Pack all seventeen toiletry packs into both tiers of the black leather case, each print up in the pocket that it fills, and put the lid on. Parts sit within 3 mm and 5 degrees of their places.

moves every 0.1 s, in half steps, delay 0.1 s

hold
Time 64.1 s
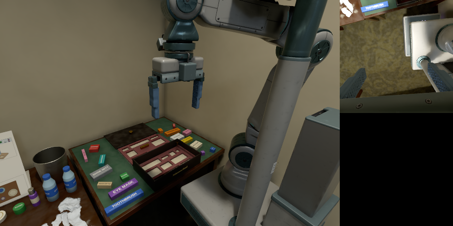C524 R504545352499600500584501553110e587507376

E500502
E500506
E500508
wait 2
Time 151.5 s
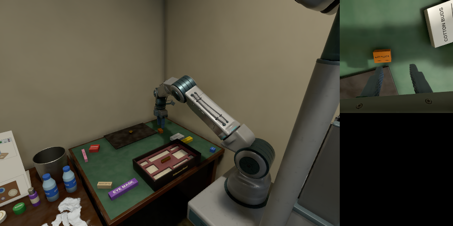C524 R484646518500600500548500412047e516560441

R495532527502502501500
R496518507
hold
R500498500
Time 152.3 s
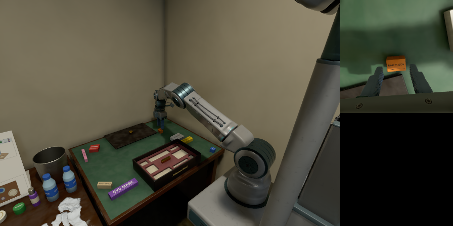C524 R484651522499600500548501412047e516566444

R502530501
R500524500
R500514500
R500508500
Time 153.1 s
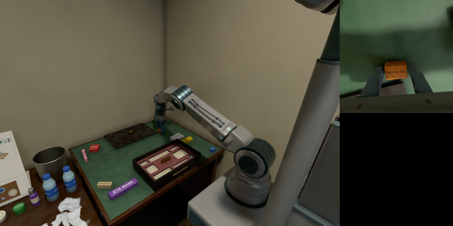C524 R484657522499600500548501412047e516569445

hold
hold
hold
R500498500500500500492
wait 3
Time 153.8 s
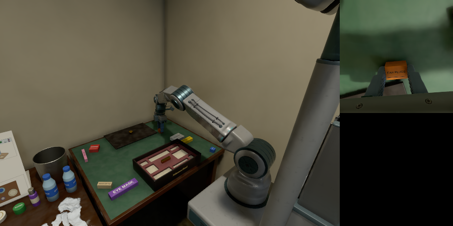C524 R484657522499600500548501412037e516569445

R500478497
R498454490500496500500
R494432466500482500500
R490428440500468500500
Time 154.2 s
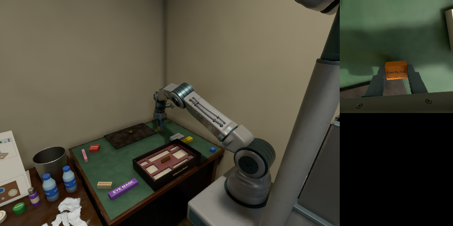C524 R484648519499600500552501415037e516562442

R485438415500454500500
R484454401498446499500e498420425
R482470394498442499500
R480480390498442499500
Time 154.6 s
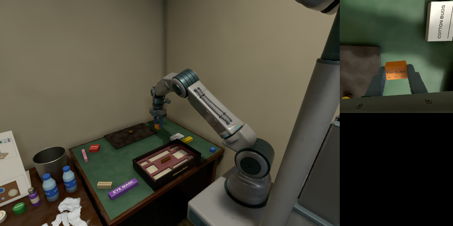C524 R480638501499600500577501436037e516547430

R480488390500440500500
R480492390500440500500
R480496390498440499500
R482498391498440499500
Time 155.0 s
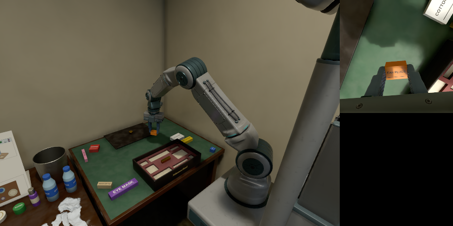C524 R476636474499600500598501482037e520532413

R482500391500440500500
R482500388500440500500
R480500387498440499500
R480502390498440499500
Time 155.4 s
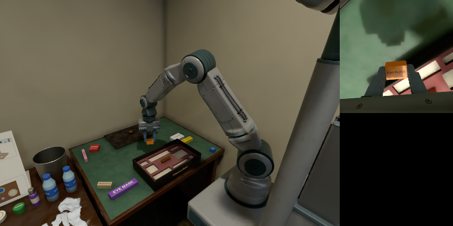C524 R472636450499600500596501528037e525524403

R481508392500442500500
R483516399500446500500
R488528430498462499500
R494534464500478500500
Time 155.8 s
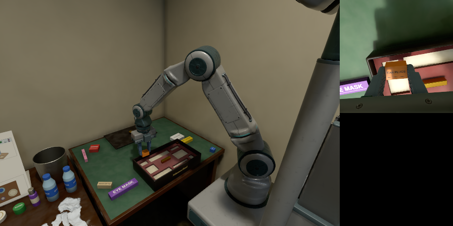C524 R468639430499600500580500560037e526522397

R499524486
hold
hold
hold
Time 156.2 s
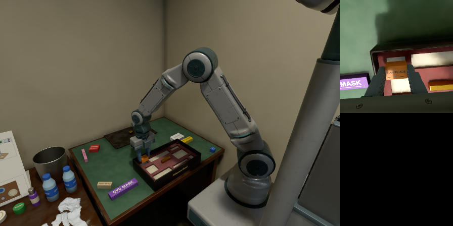C524 R468643427499600500576500565037e524523396

hold
hold
R499514502
R500526500
R500526500
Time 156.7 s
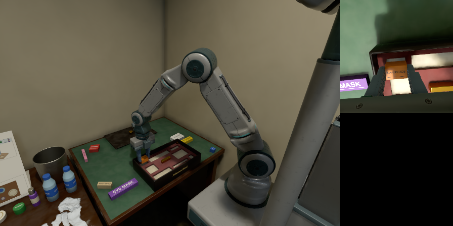C524 R468645428499600500576500564037e523524397

R500516500
R500514500
R500512500
R500508500
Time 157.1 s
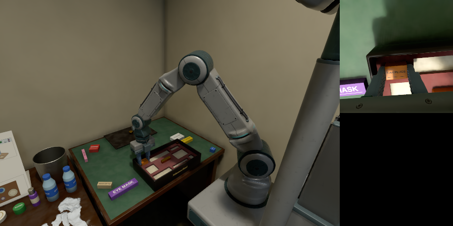C524 R468649427499600500576500564037e521526398

hold
hold
R502500501500500500510
R502500501500500500506
hold
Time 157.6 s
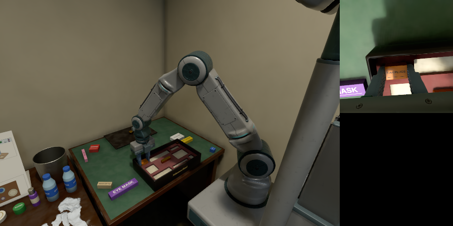C524 R468649427499600500576500564046e521526398

hold
R498488499500498500500
R497468497
R486454491500492500500
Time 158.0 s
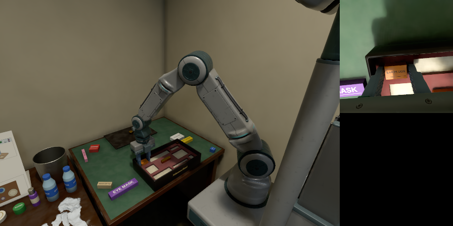C524 R468647427499600500576500565043e522525397

R470456477500480500500
R453470466498470499496
R444486458498464499500
R439498457500462500495
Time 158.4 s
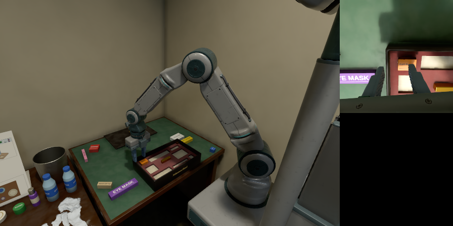C524 R460639422499600500564500577039e522524395

R438500456500462500500
R439500454500462500496
R439502454500462500500
R438504456500462500500
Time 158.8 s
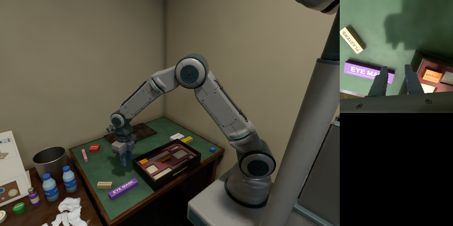C524 R447639412500600500539500592030e515530393

R438506456499462502500
R439516454499462502500
R441528456500462500500
R450538463502470501500
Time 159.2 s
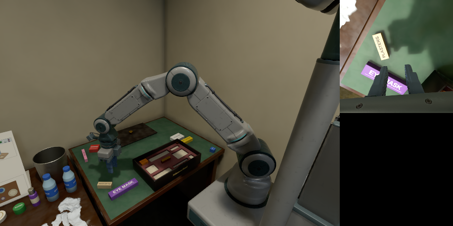C524 R435641403500600499515501599030e509535392

R471544478500482503500
R488536493499492502500
hold
hold
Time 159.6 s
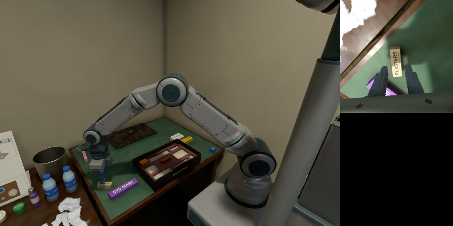C524 R428650398500600500499500600030e502543392

hold
hold
R500514500
R500526500
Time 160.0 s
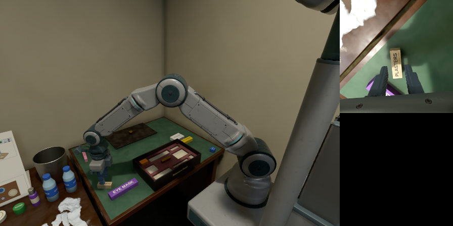C524 R428650398499600499499501600030e502544392

R502530501
R502526501
R500518500
R501510498
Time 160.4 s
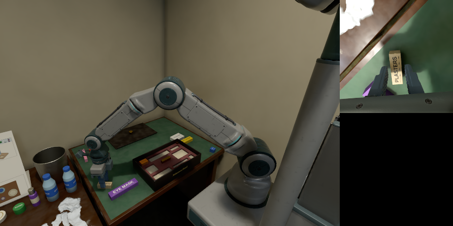C524 R428656398499600499499501600030e500546392

hold
hold
R500500500500500500482
hold
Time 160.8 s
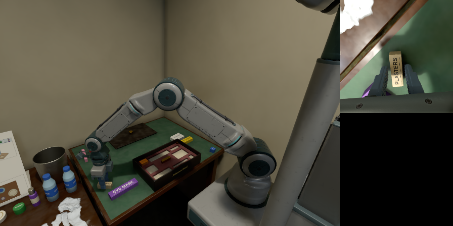C524 R428657398499600499499501600030e500546392

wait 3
R500500500500500500492
hold
hold
R503478503500502500500
R508452506500506500500
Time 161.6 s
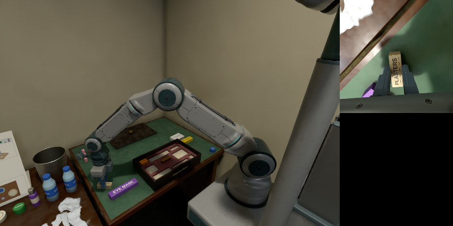C524 R428657398499600499499501600019e499547392

R526432522500522500500e536454491
R546428539500540500500e549442491
R565440550500556500500e555440499
R578458560501568498500
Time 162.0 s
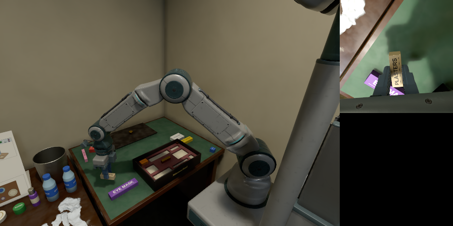C524 R435643403499600500521501598019e510534391

R582476564501572498500
R581486565500572500500
R584494565498572499500
R582498564498572499500
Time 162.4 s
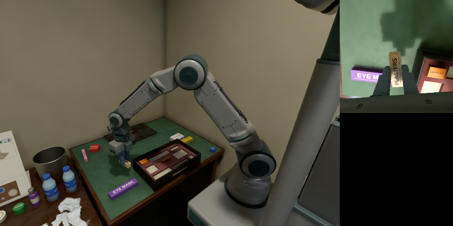C524 R453638418499600500569501573019e520525392

R582500564500572500500
R581500565500572500500
R581500565501570498500
R581500565501570498500
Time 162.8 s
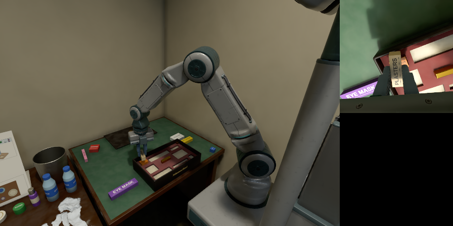C524 R470638432499600500596501526019e527521395

R582500564500572500500
R582500564500572500500
R582500564500572500500
R582502564500572500500
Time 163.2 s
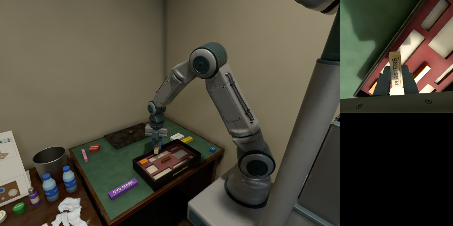C524 R488638446499600500596501473019e531519398

R581506565500570500500
R575510560500566500500
R555520543500548497500
R532526524500528497500
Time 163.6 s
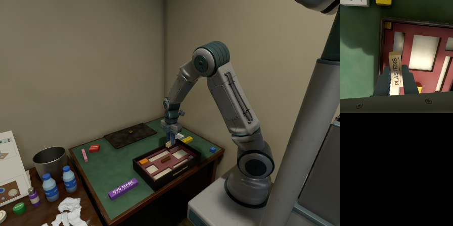C524 R505640460499600500571501429019e532520403

R512518510
R506506502502502501500
R500500500502500501500
hold
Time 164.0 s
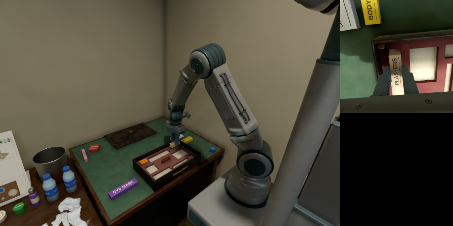C524 R508643462499600501565501424019e531521405

R500502500
R500512500
R500522500
R500524500
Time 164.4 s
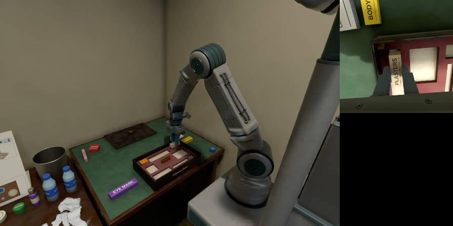C524 R508645462499600501565501424019e530522406

R500518500
R500514500
R500512500
hold
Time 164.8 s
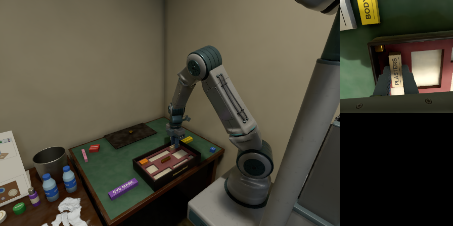C524 R507649462499600501565501424019e528524407

hold
hold
R500502500500500500510
R500502500500500500506
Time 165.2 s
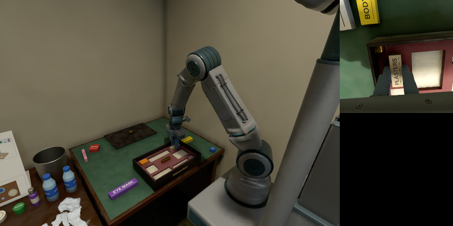C524 R508649462499600501565501424021e528524408

R500500500
hold
R500490500
R500472503
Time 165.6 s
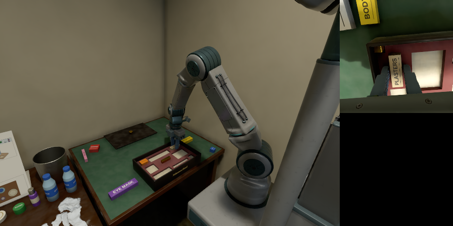C524 R508649462499600501565501424025e529524407

R503458515
R506454539500498500500
R510466566500496500540
R512482588500496500500
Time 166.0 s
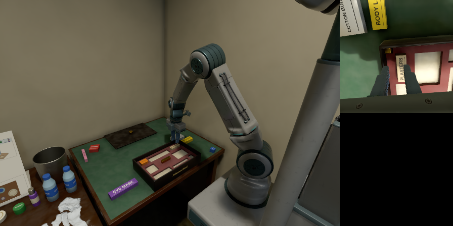C524 R509640470499600501566501425042e532522408

R514498598500496500500
R515506601500496500500
R514516595500496500500e482546566
R513532587500496500500
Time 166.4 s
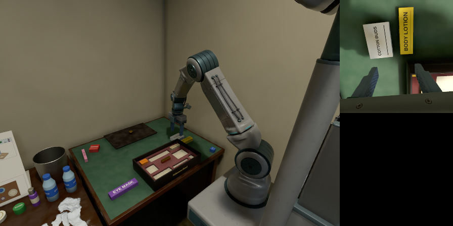C524 R512641491499600500568501427065e529530422

R509544565
R505546535
R501532511
R500514500
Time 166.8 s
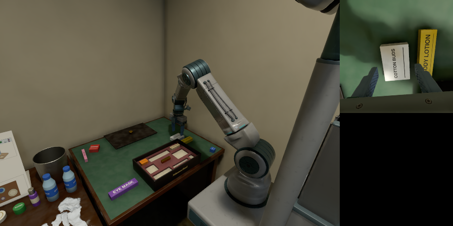C524 R513650500499600500569501427065e526538431

R501504498
hold
hold
R500512500
R500526500
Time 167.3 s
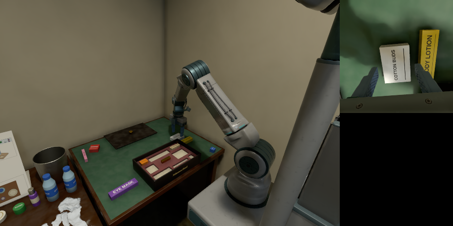C524 R513650500499600501569501427065e526539431

R500530500
R500524500
R500518500
R500512500
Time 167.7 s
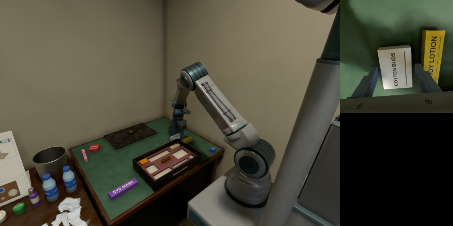C524 R513656500499600501569501427065e525542433

hold
hold
R500498500500498500482
hold
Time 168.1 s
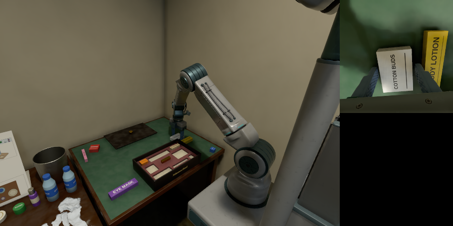C524 R513657500499600501569501427065e525542433

R500500500500500500500
hold
hold
hold
R500478500
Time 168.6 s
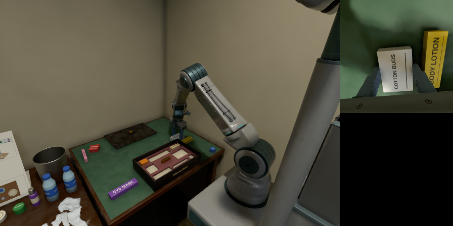C524 R513657500499600501569501428055e525542433

R500454497
R499428486
R502416470500502500500
R503426440
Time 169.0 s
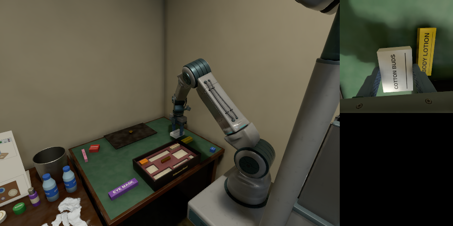C524 R513643497499600501569501428055e528533426

R504448414498502499500
R504474399498504499500
R503492393
R505500392500504500500
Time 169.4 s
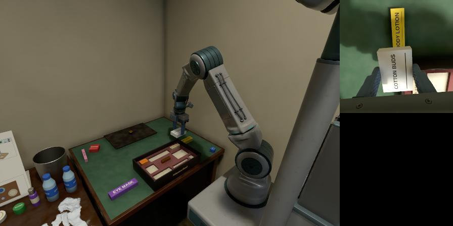C524 R514636476499600501567501426055e534522411

R505504392500504500500
R505510395498504499500
R503518403
R502528432
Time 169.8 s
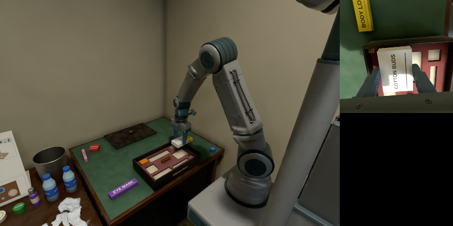C524 R515639454499600501565501424055e539515399

R502532463500502500500
R500522487
hold
hold
